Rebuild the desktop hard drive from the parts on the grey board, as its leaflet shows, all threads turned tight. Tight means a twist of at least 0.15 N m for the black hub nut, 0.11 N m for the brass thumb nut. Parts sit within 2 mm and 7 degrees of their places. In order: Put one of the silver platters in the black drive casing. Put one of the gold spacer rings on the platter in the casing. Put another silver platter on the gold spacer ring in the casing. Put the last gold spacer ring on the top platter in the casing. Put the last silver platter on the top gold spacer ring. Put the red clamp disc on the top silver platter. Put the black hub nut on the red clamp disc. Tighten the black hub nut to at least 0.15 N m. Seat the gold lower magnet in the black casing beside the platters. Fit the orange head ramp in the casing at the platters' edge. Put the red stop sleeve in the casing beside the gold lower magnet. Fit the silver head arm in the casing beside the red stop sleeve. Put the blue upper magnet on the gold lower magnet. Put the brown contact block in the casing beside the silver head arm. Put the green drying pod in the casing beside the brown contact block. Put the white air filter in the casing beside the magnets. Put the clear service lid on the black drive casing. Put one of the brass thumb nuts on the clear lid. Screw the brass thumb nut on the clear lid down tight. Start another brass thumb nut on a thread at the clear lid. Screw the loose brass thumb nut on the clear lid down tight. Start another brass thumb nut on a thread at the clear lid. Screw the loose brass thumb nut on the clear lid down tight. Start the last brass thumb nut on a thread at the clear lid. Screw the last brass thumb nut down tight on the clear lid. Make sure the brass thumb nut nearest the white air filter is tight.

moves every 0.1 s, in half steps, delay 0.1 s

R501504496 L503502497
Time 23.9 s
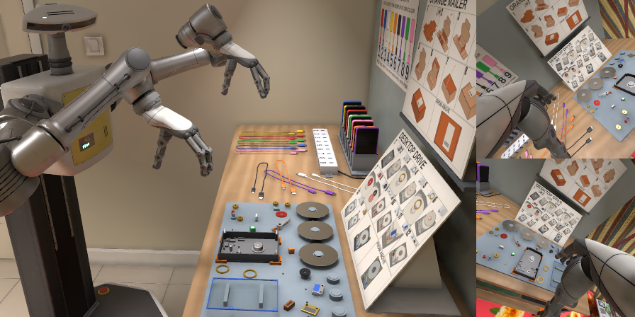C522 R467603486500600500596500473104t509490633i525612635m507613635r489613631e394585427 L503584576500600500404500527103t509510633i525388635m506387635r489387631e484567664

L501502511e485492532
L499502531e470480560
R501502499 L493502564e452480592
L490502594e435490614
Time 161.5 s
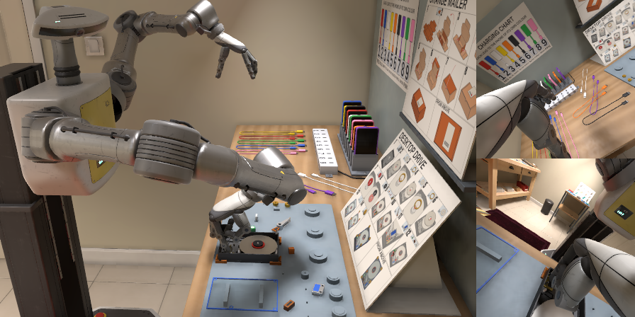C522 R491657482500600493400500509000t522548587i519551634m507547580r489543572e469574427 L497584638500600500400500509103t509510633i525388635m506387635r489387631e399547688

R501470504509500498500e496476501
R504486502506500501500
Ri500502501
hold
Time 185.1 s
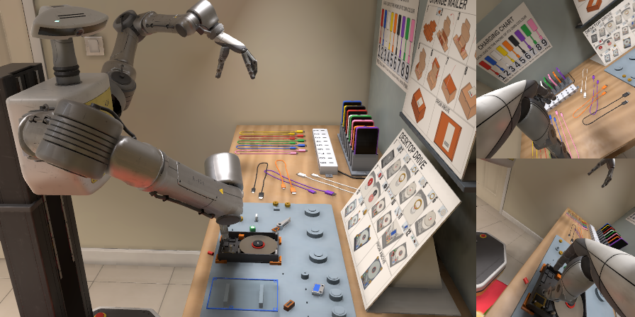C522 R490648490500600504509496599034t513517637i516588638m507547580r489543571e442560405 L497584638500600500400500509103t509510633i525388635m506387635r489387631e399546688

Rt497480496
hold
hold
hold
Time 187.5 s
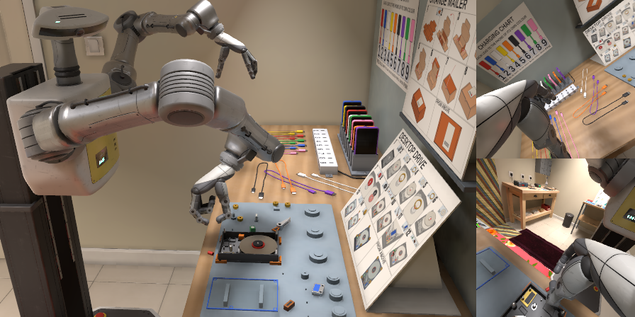C522 R481645491510594466403503478006t517534622i518566624m507547580r489543571e477554449 L497584638500600500400500509103t509510633i525388635m506387635r489387631e399547688

R484502499488432491500t500501500i500499500m500500501r501500500
R486504498488432491500t500502500i500499499m500500501
R486504498490432490500i499502501r500500501
R488508497493434490500i500501500
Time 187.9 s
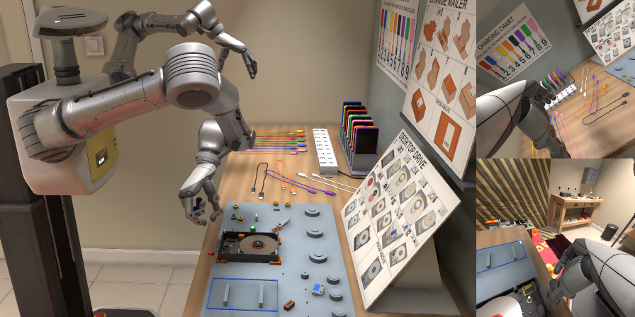C522 R479645492529590468421504439003t517535622i519564624m507547580r490543571e479549460 L496584639500600500400500509103t509510633i525388635m506387635r489387631e399547688

R488520497494444492500e507486560
R492536496495460494500e514506559
R495556496498476497500e521532552
R500566497e524548542
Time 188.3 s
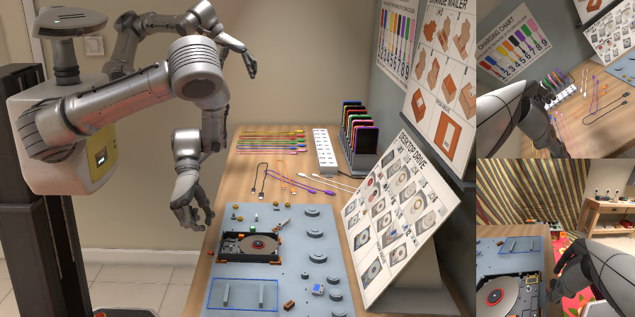C522 R477649492546586480453505412003t517536622i519565624m507547581r489543571e480547469 L496584639500600500400500509103t509510633i525388635m506387635r489387631e399547688

R500558497500498500500
R500540497
hold
R502508499
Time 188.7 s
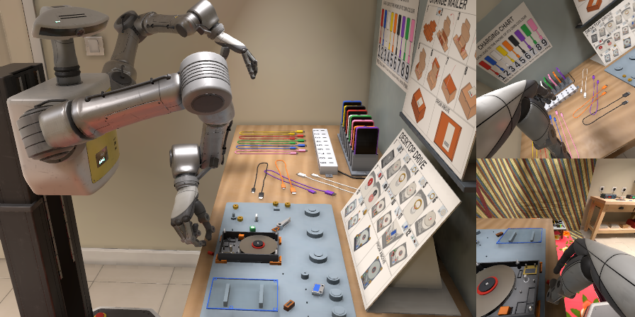C522 R477659492547586481455505411003t517536622i519565624m507547581r489543571e484555473 L497584638500600500400500509103t509510633i525388635m506387635r489387631e399547688

hold
hold
hold
R500502497
hold
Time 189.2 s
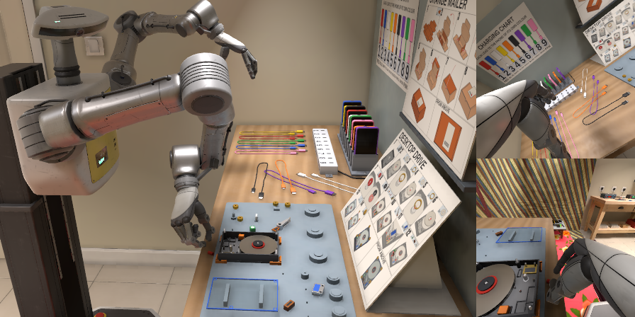C522 R477660492547586481455505411003t517536622i519565624m507547581r489543571e484556473 L497584638500600500400500509103t509510633i525388635m506387635r489387631e399547688

hold
hold
R505506496
R506510495
R508516494
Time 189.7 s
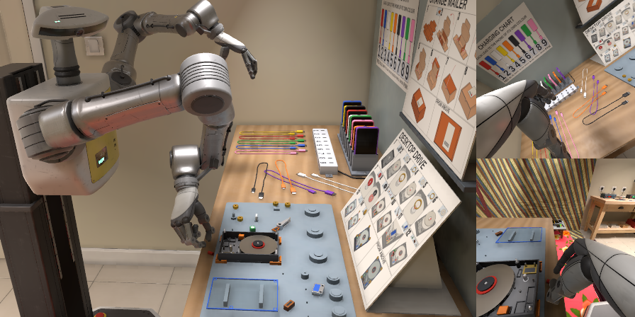C522 R477660492547586481455505411003t517536622i519565624m507547581r489543571e484556473 L496584639500600500400500509103t509510633i525388635m506387635r489387631e399547688

R510520493
R510522493
R505522494
R504520495
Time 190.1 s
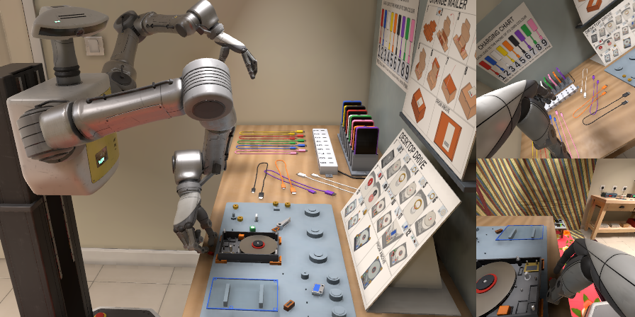C522 R479664491547586481455505411003t517536622i519565624m507547581r489543571e485558473 L497584638500600500400500509103t509510633i525388635m506387635r489387631e399547688

R503516498
R502512499
R502508499
hold
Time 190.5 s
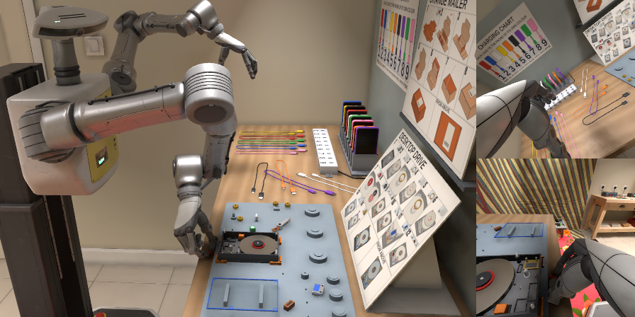C522 R479666491547586481455505411003t517536622i519565624m507547581r489543571e486561473 L497584638500600500400500509103t509510633i525388635m506387635r489387631e399547688

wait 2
Rt500503500i500497500
Rt501504500i501495500
Rt501505500
Rt501505500i501495500
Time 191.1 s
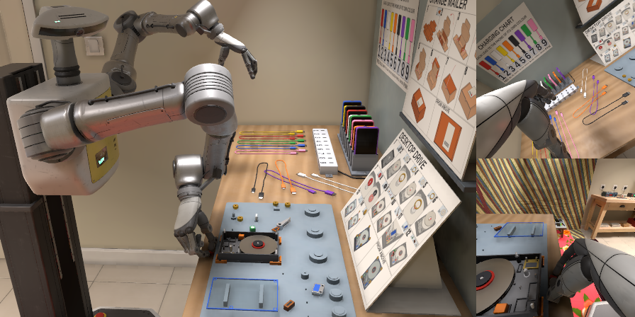C522 R479666491547586481455505411000t518539622i519561624m507547581r489543571e486561473 L497584638500600500400500509103t509510633i525388635m506387635r489387631e399547688

Rt501504500i500495500
Rt500501500i499500500
Rt500503499i500497498m500500498r500500499
Rt501505498i501496497m500500496r500500497
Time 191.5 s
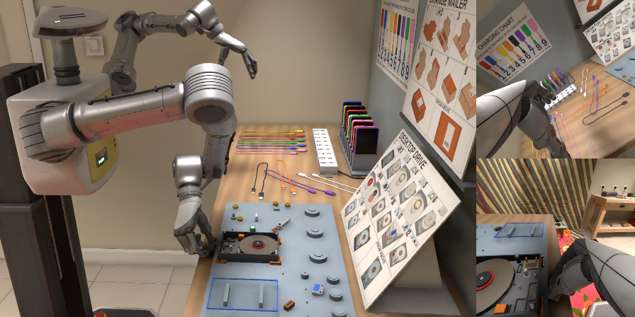C522 R479666491547586481455505411000t518541623i519559624m507547581r489543571e486561473 L496584638500600500400500509103t509510633i525388635m506387635r489387631e399547688

hold
R502498499t501506498i501495498m500500496r500500497
R502490499t500505498i500496498m500500497r500500497
R503480498t500504498i500497499m500500497r500500497
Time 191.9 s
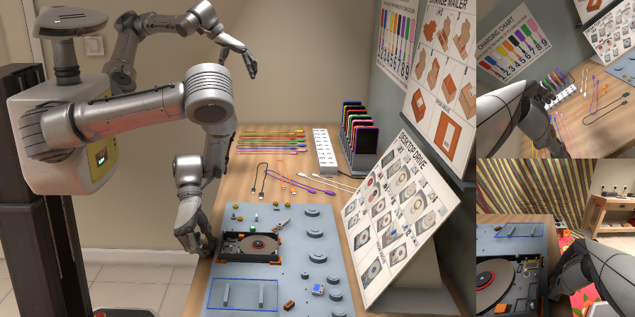C522 R479666491547586481455505411000t518541623i520559624m507547576r489543568e486561473 L497584638500600500400500509103t509510633i525388635m506387635r489387631e399547688

R502476496m500500497r500501497
R502480496
R500488497t500504499m500501500
hold
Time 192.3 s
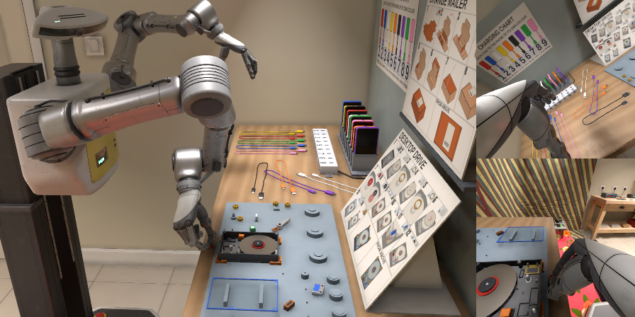C522 R479661490547586481455505411000t518541622i519559624m507547573r489544565e484557472 L496584638500600500400500509103t509510633i525388635m506387635r489387631e399547688

hold
hold
hold
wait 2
R503498498
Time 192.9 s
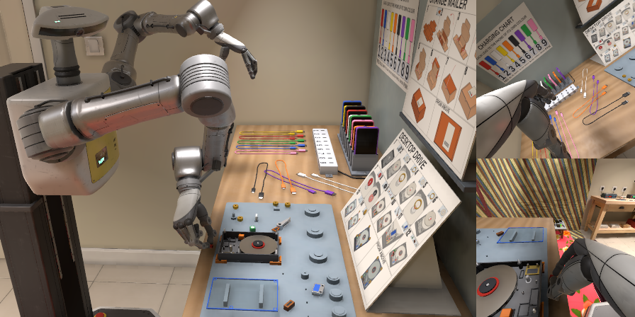C522 R479660490547586481455505411000t518541623i519559624m507548573r489544565e484556472 L496584638500600500400500509103t509510633i525388635m506387635r489387631e399547688

R503492498501500502500
R505486494505504506500
R507482490508508511500
R511482484513512518500
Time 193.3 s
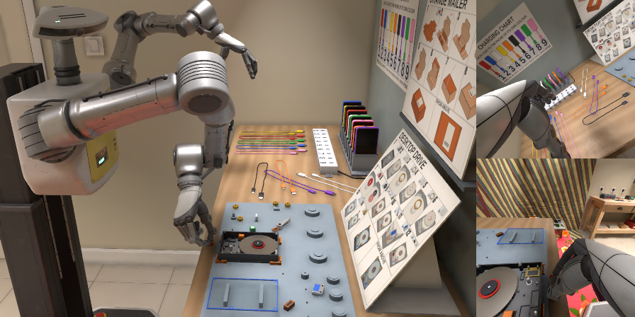C522 R479659490545587481454505411000t518541623i519559624m507548573r489544565e483554469 L497584639500600500400500509103t509510633i525388635m506387635r489387631e399547688

R516486481516514525500
R516488478519516528500
R518488477522518529500
R516490478523518528500
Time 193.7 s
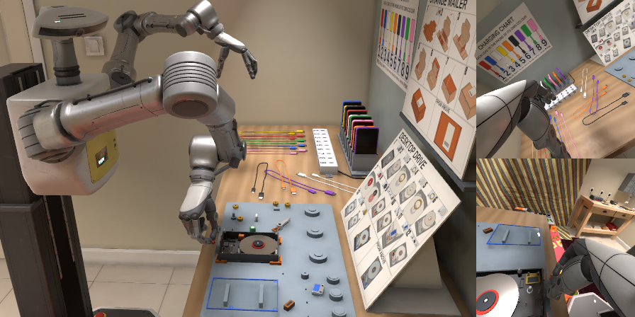C522 R481655487527596489443506418000t518541623i519559624m507548573r489544565e479552454 L497584638500600500400500509103t509510633i525388635m506387635r489387631e399547688

R515492476524518525500t500504498i501496498
R516494475525518524500t500505498i501495498m500500499
R516498475525518524500t500505498r500501499
R515502474528518524500t500506498i501494498m500500498
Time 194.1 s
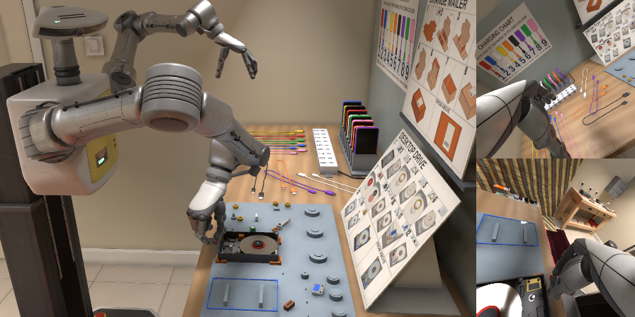C522 R483652483508600503431508428000t518541623i519559624m507548573r489544565e472554439 L496584638500600500400500509103t509510633i525388635m506387635r489387631e399547688

R514504475527518522500t500506498i501494497m500500498r500501498
R514504475528518521500t500506498m500500498e477520460
R514504475528518521500t500506498
R514506475529518518500t500506498m500500499r500500499
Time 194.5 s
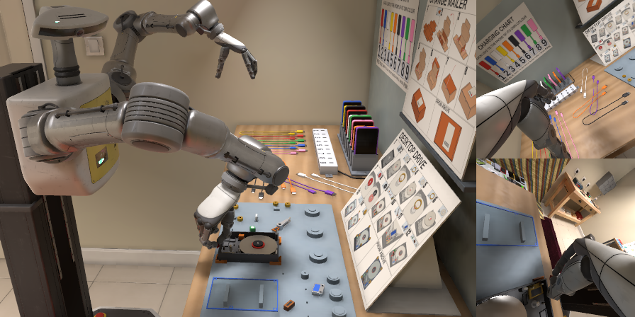C522 R485652479494597523421509439000t518541623i519559624m507548571r489546563e466559427 L497584638500600500400500509103t509510633i525388635m506387635r489387631e399547688

R514506475530518517500t500506498
R512510473530520517500t500506497
R512512473532520516500t500506497
R512518476532518513500t500506497
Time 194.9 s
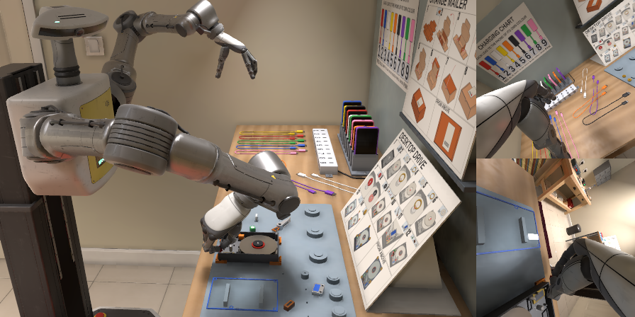C522 R486653476486590541414509450000t518541623i520559624m507548570r489546562e461566419 L497584638500600500400500509103t509510633i525388635m506387635r489387631e399547688

R511522474532518513500t500506498
R509524476532518513500t500506498
R511526474534518512500t500506498
R509528476534518509500t500506497
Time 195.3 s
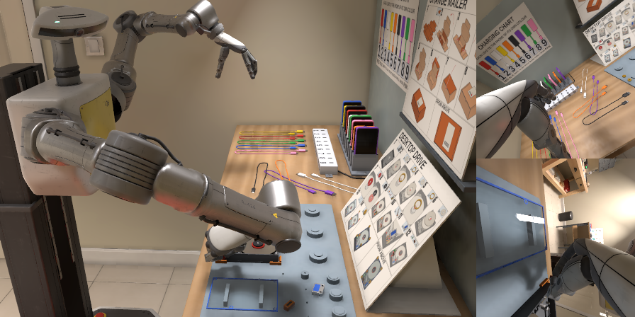C522 R488655472485577562407510465000t518541623i520559624m507548570r489546562e457575413 L497584638500600500400500509103t509510633i525388635m506387635r489387631e399547688

R510528477532518506500t500506497
R508526481524514505500t500506497
R505524486518510504500t500506498
R502518493t500506498
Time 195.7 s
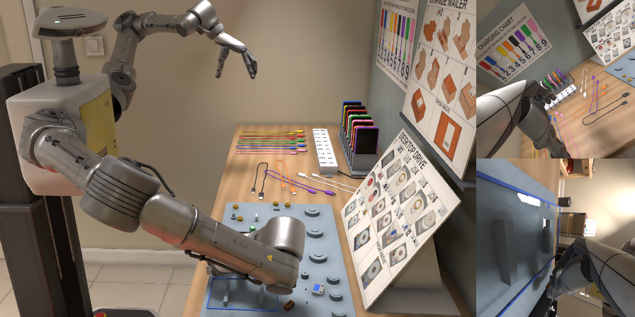C522 R490660468489560579403511479000t518541622i520559624m507548570r489546562e453584409 L496584638500600500400500509103t509510633i525388635m506387635r489387631e399547688

R503514498t499505499i500496498r500500501
R503508498500502500500t499504499m500500502r500500502
Rt499504498r500499502
Rt499504498m500500503r500499502
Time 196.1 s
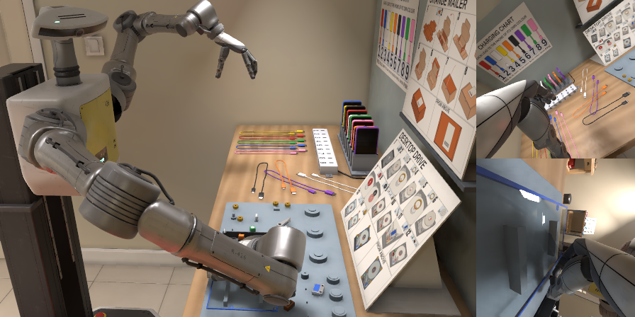C522 R490662468491557581402511481000t518541623i519559624m507548571r489546563e453587408 L497584639500600500400500509103t509510633i525388635m506387635r489387631e399547688

Rt499504498
R502504499t499504498r500500501
Rt499504498e501488504
Rt499504498
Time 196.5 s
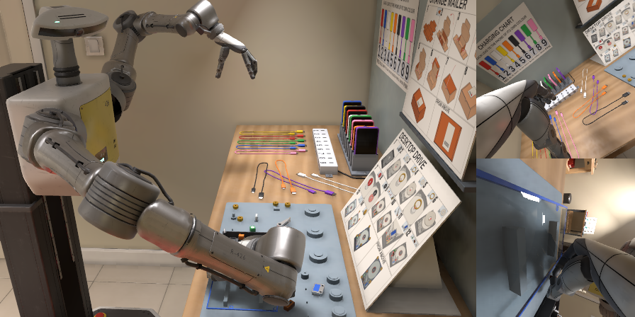C522 R490662468491557581402511481000t518541622i519559624m507548573r489545565e452587408 L497584638500600500400500509103t509510633i525388635m506387635r489387631e399547688

Rt499504499
Rt499504499
Rt499504499
Rt499504498
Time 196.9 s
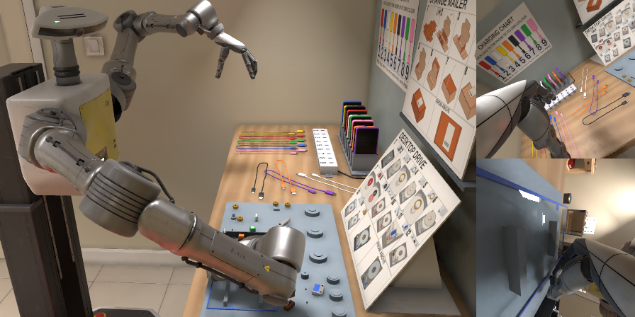C522 R490662468491557581402511481000t518541623i519559624m507548573r489545565e453586408 L497584638500600500400500509103t509510633i525388635m506387635r489387631e399547688

Rt499504498
R503504498t499504498
R503506498t499504499
R502508499t499504499
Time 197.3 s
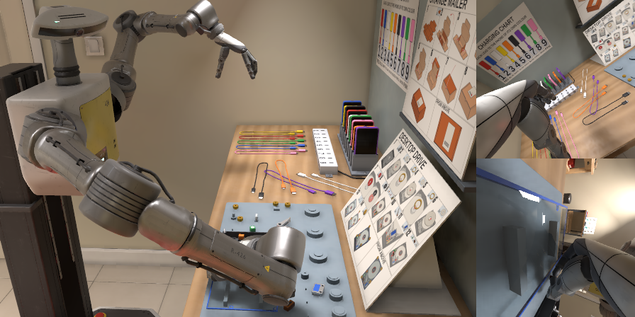C522 R490662468491557581402511481000t518541622i519559624m507548573r489545565e453586408 L497584638500600500400500509103t509510633i525388635m506387635r489387631e399547688

R502508499t499504499
Rt499504498
R502506496t499505498
Rt499505498
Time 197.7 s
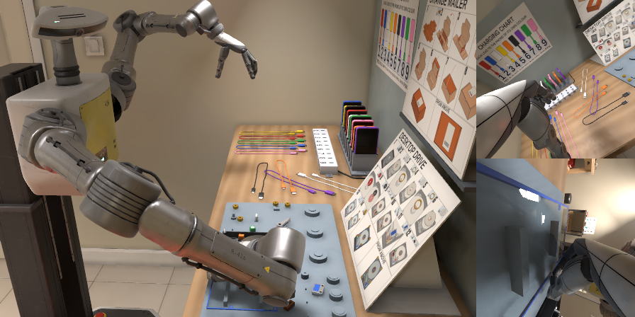C522 R490663468491557581402511481000t518541622i519559624m507548573r489545565e453587409 L496584638500600500400500509103t509510633i525388635m506387635r489387631e399546688

Rt499504499
Rt499504499i501497498
Rt499502499i500499499
Rt500500499i500501500
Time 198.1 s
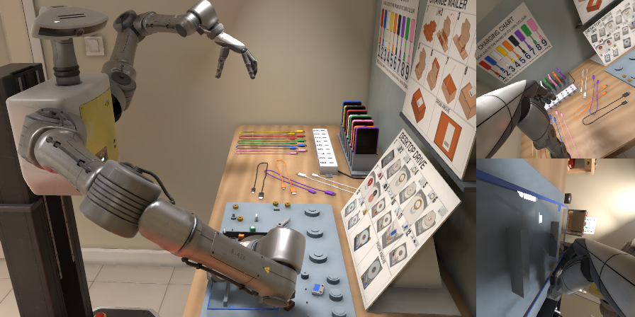C522 R490663468491558581402511481000t518541623i519559624m507548573r489545565e453587409 L497584638500600500400500509103t509510633i525388635m506387635r489387631e399547688

Rt500499500
Ri500501500
Rt500497500i500503500m500500501r500500501
Rt499494500i499506500m500499503r500499504
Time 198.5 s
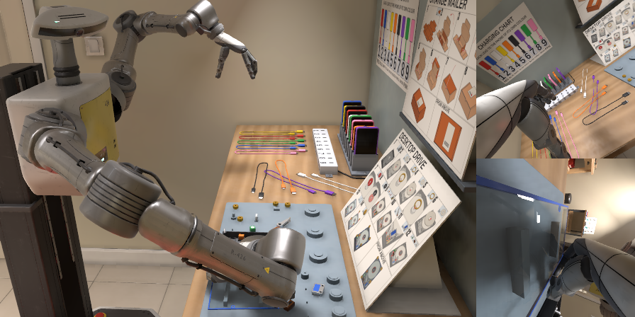C522 R490663468491558581402511481000t518540622i519560624m507548573r489545565e453587408 L497584638500600500400500509103t509510633i525388635m506387635r489387631e399547688

Rt499496500i499506500m500498504r500499505
Rm499499504
Ri500501500r500500503
Rm500500502
Rm500501502
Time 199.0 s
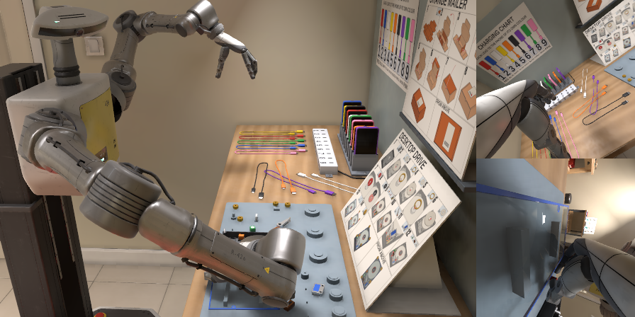C522 R490663468491558581402511481004t517536622i518566624m507546578r489544571e453587409 L497584638500600500400500509103t509510633i525388635m506387635r489387631e399547688

hold
R502500496
R502496493m500500501
R503490490
R504482489
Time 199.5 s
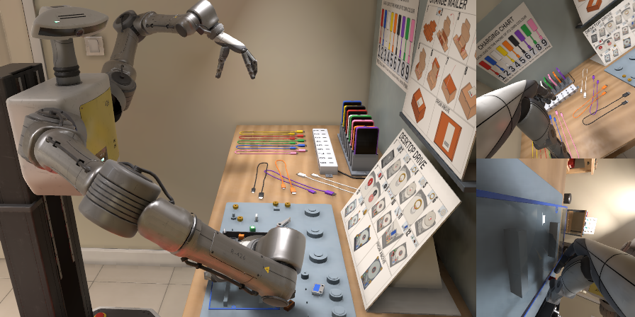C522 R490662467491557581402511481004t517536622i519566624m507547580r489544571e453586408 L497584638500600500400500509103t509510633i525388635m506387635r489387631e399547688

R503474490493502500500
R502468496480508500500
R500466500463514500500
R500466503448520504500
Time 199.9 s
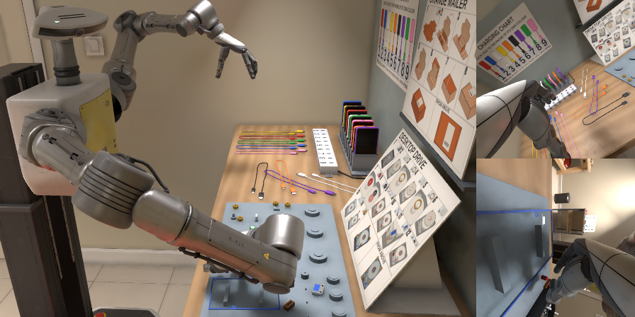C522 R490656466494565576402509484004t517536622i519566624m507547580r489544571e451582407 L497584638500600500400500509103t509510633i525388635m506387635r489387631e399546688

R500470507439524508500
R503472508437526512500e523432530
R504478505447520512500e529444536
R502486503460514510500e526462531
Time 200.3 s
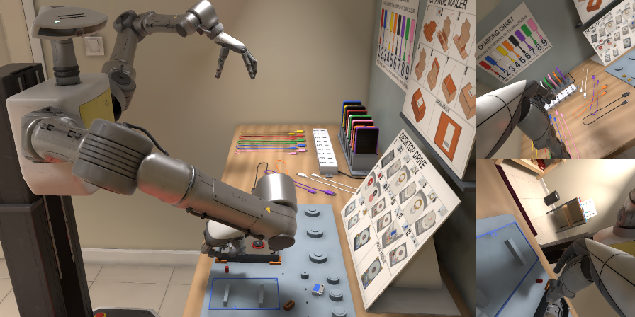C522 R490651466499590543400500499004t517536622i519566624m507547580r489544571e452569410 L496584639500600500400500509103t509510633i525388635m506387635r489387631e399546688

R501496502478508507500e514476519
R502500499
hold
hold
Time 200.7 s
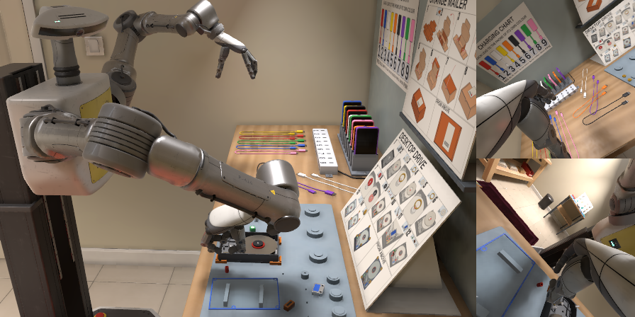C522 R490649466498595530400496505004t517536622i519566624m507547580r489544571e455564414 L497584638500600500400500509103t509510633i525388635m506387635r489387631e399546688

R503502498500500500500
hold
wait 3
Rt499496503i499505504
Rt496484510i497520511
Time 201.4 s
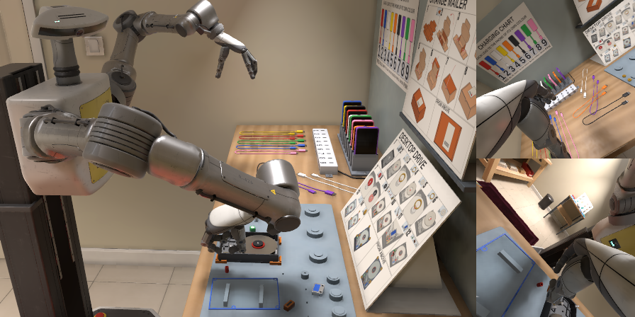C522 R490649466498595530400496504004t517536622i519566624m507547580r489544571e455564414 L497584638500600500400500509103t509510633i525388635m506387635r489387631e399546688

R502504499t493467512i497536511
Rt493462508i498538505
Rt495470501i501525500
Ri501511498
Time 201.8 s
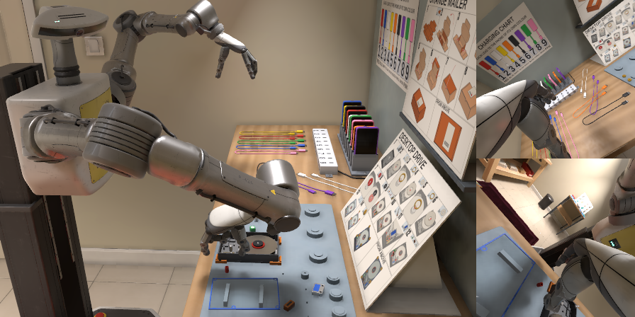C522 R490649466498595530400496504051t511506636i515601636m507547580r489544571e455564414 L497584638500600500400500509103t509510633i525388635m506387635r489387631e399546688

Rt499493498
hold
Rt500501500i500499500
R503502498500504500500t501506500i500496500
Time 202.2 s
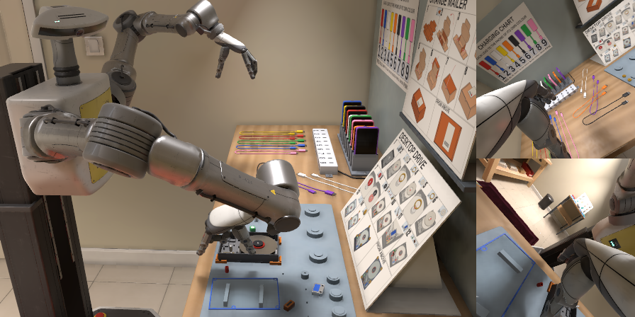C522 R490649466498595530400496504072t509490633i516609635m507547580r489544571e455564414 L497584638500600500400500509103t509510633i525388635m506387635r489387631e399546688

R503500498500510500500t501509501i500493500
R502500499500518500500t502510500i500494499
R502500499498526501500t502510500i500495498
R502502499498532501500t502511500i500494499
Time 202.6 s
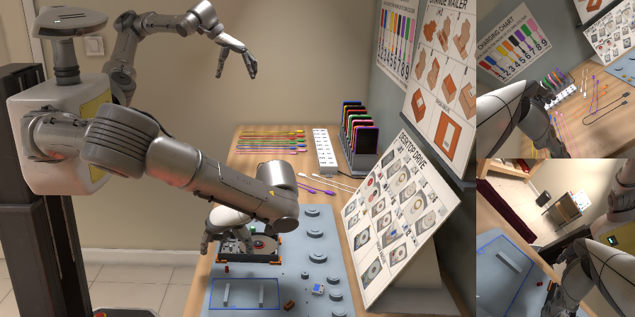C522 R491649466500596530401497511058t510499634i516600636m507547580r489544571e454564413 L497584638500600500400500509103t509510633i525388635m506387635r489387631e399546688

R503502500498536501500t502511500i500492500
R503504500500536500500t502511500i500490500
R504504499500536500500t502511500i500490500
R503504500500536500500t502511500i500489500
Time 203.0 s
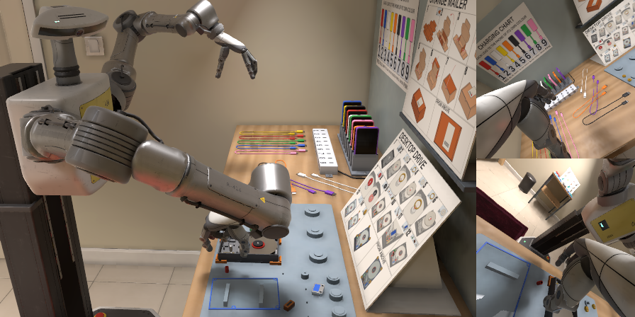C522 R491649467506596527406496535040t512512634i516591635m507547580r489544571e450564409 L497584638500600500400500509103t509510633i525388635m506387635r489387631e399546688

R503502500498538501500t502509500i500489500
R503502500500538503500t501507500i500489500
R503502500501536502500t501506500i500489500
R503502500500536500500t501507500i500493500
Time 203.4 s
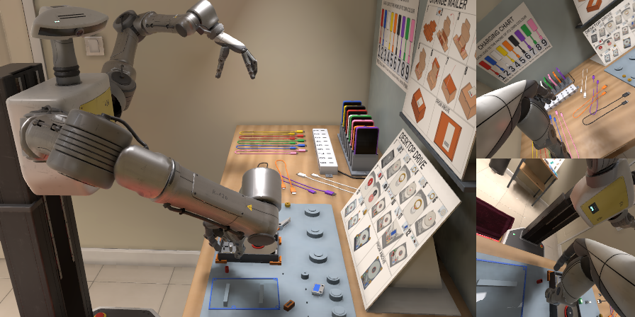C522 R491649467512597523419496558022t514524634i516578635m507547580r489544571e444564405 L496584638500600500400500509103t509510633i525388635m506387635r489387631e399546688

R503502500500536500500t501507500i500495500e473486488
R503502500500536503500t500501500i500496499
R503504500500536503500t501510497i502485496m500500498r500500498
R504504499500538500500t500500501i500498500m500501500r500499500
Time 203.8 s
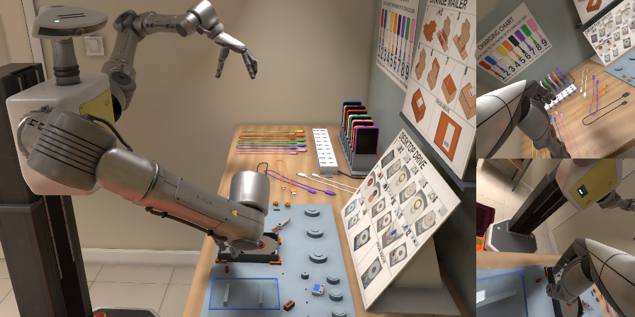C522 R492649468516597519436496577012t515531634i517570635m507547580r489544571e439563402 L496584638500600500400500509103t509510633i525388635m506387635r489387631e399546688

R504506499500536500500t500501500i500501500
R503508500500536500500t500510498i501493498m500500499r500500499
R504510502500536503500t500499500i499503501m500500501r500500501
R504510502501536502500t500503499i500498500m500499500r500501500
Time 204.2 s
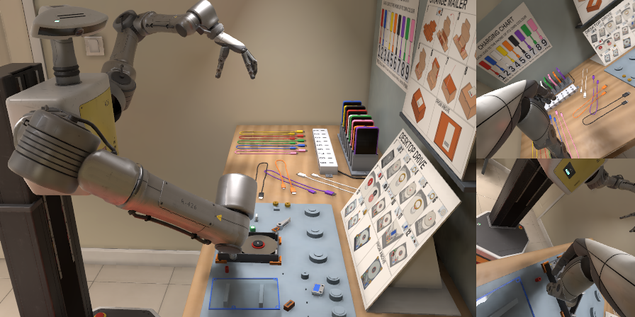C522 R492649468520597514455496589008t516533634i517566634m507548580r489543571e433562400 L496584638500600500400500509103t509510633i525388635m506387635r489387631e399546688

R503512500501536502500t499494502i499508502m500500501r500500501
R503512500501536502500
R504512499501536502500i499504501
R506512501501534502500
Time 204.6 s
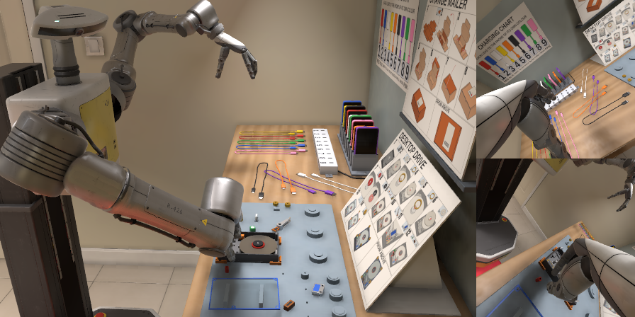C522 R493651468521597508484496599007t516534634i517567635m507547580r489544571e429562398 L497584638500600500400500509103t509510633i525388635m506387635r489387631e399546688

R503514500500532500500
R503512500500524500500
R503508498500514500500
R503506498500506500500
